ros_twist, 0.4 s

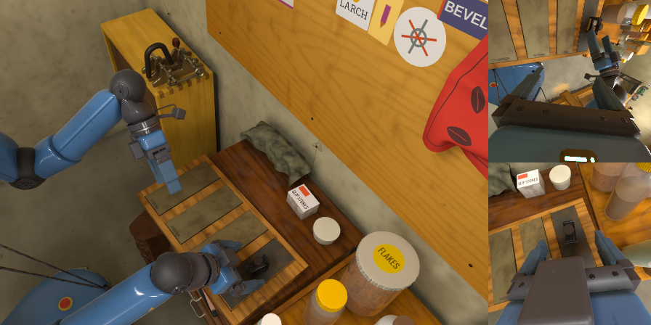R 545 -260 97, 73 -7 -68, -9 -100 0, 94. L 478 -38 218, -3 -62 -79, -2 -79 62, 94. Camera 324 -535 946, 36 49 -79, 82 -57 2

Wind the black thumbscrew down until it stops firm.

right_twist: {linear: {x: -0.108, y: 0.010, z: 0.115}, angular: {x: 0.02, y: 0.24, z: 0.00}}
right_gripper: {position: 0.094}
left_twist: {linear: {x: 0.000, y: 0.000, z: 0.000}, angular: {x: 0.00, y: 0.00, z: 0.00}}
left_gripper: {position: 0.094}
